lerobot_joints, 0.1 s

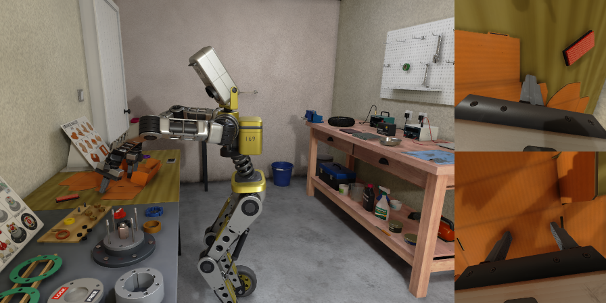R joints 96 11 -114 69 -85 65 -123, 554 -49 16, 19 0 -98, 1 -100 0, 80. L joints 101 25 -126 76 -97 53 -40, 605 195 16, 39 11 -91, 92 -14 38, 0. Torso joints 384. Base. Camera -22 1437 514, 4 -97 -24, -100 -4 -1
{"right_j1.pos": 95.5, "right_j2.pos": 11.1, "right_j3.pos": -113.8, "right_j4.pos": 69.2, "right_j5.pos": -85.5, "right_j6.pos": 65.2, "right_j7.pos": -122.7, "right_grip.pos": 72, "left_j1.pos": 100.8, "left_j2.pos": 25.2, "left_j3.pos": -125.6, "left_j4.pos": 75.8, "left_j5.pos": -96.9, "left_j6.pos": 53.4, "left_j7.pos": -40.0, "left_grip.pos": 0, "t1.pos": 383.8, "forward.pos": 0.0, "left.pos": 0.0, "turn_left.pos": 0.0}

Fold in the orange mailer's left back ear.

{"right_j1.pos": 93.1, "right_j2.pos": 9.6, "right_j3.pos": -115.0, "right_j4.pos": 66.6, "right_j5.pos": -86.1, "right_j6.pos": 64.2, "right_j7.pos": -122.7, "right_grip.pos": 73, "left_j1.pos": 98.5, "left_j2.pos": 28.9, "left_j3.pos": -122.2, "left_j4.pos": 76.5, "left_j5.pos": -95.5, "left_j6.pos": 48.7, "left_j7.pos": -30.0, "left_grip.pos": 0, "t1.pos": 382.2, "forward.pos": 0.0, "left.pos": 0.0, "turn_left.pos": 0.0}
